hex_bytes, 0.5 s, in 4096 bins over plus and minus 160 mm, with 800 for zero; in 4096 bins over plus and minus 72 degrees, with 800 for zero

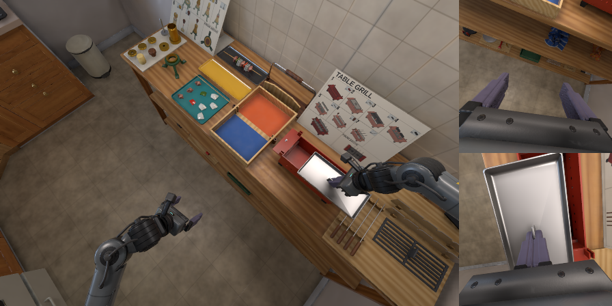R 397 744 169, -17 97 17, 70 0 72, 4. L -153 752 75, 36 84 41, 81 -6 -59, 94. Base. Head -2 69. Camera 934, 0 93 36, 100 0 0

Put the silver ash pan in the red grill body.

80480E88F800800800FFC800800800800800800000800800800800800
